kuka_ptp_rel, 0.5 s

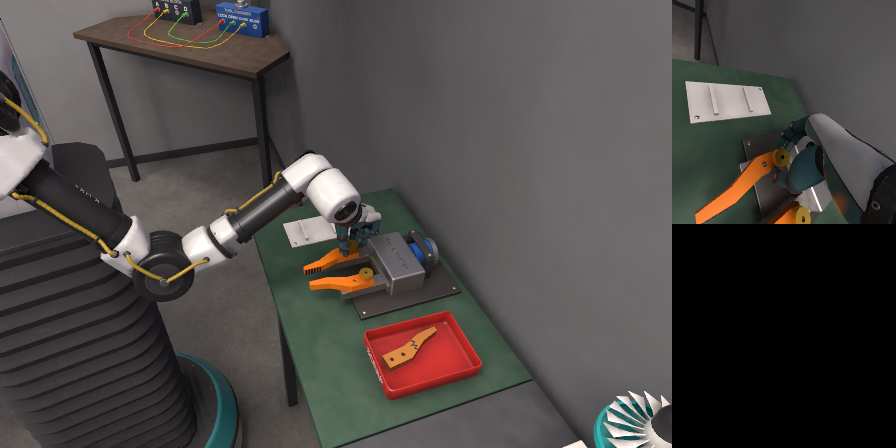R joints 28 14 88 33 -85 -31, 559 -268 78, 0 -2 -100, 83 56 -2, 33, tips 15 23 124, 24 71 125, 6 71 126, -10 40 66, -22 39 60. Torso joints 441. Base. Camera 180 -894 751, 37 67 -65, 88 -47 1

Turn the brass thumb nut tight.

PTP_REL {A1 19.37, A2 -0.53, A3 -31.65, A4 10.36, A5 -18.44, A6 -50.52}
GRIP(33.2)
